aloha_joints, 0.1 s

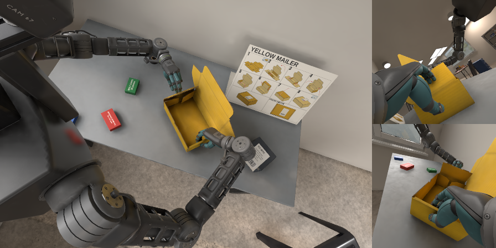R joints 21 37 -18 88 85 -95 -60, 451 -253 55, -28 10 -96, 11 99 7, 3, tips 18 41 122, 25 61 124, 6 58 123, -10 44 55. L joints 39 23 -50 59 136 -78 -102, 510 27 86, -17 -77 -61, 13 60 -79, 65, tips 15 -8 125, 24 -87 126, 6 -88 125, -10 -40 66. Torso joints 310. Base. Camera 163 -304 913, 31 18 -93, 77 -62 14
[0.689, 0.404, -0.864, 1.024, 2.374, -1.370, -1.785, 0.68, 0.015, -0.008, 0.125, 0.024, -0.087, 0.126, 0.006, -0.088, 0.125, -0.010, -0.040, 0.066, 0.359, 0.653, -0.319, 1.538, 1.486, -1.660, -1.051, 0.03, 0.018, 0.041, 0.122, 0.025, 0.061, 0.124, 0.006, 0.058, 0.123, -0.010, 0.044, 0.055, 0.310, 0.000, 0.000, 0.000]

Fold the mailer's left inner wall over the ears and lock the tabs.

[0.689, 0.389, -0.903, 1.100, 2.314, -1.270, -1.735, 0.72, 0.015, -0.005, 0.125, 0.024, -0.089, 0.125, 0.006, -0.088, 0.125, -0.010, -0.040, 0.066, 0.352, 0.650, -0.324, 1.534, 1.480, -1.656, -1.052, 0.00, 0.019, 0.072, 0.105, 0.022, 0.046, 0.118, 0.005, 0.041, 0.114, -0.010, 0.043, 0.055, 0.309, 0.000, 0.000, 0.000]
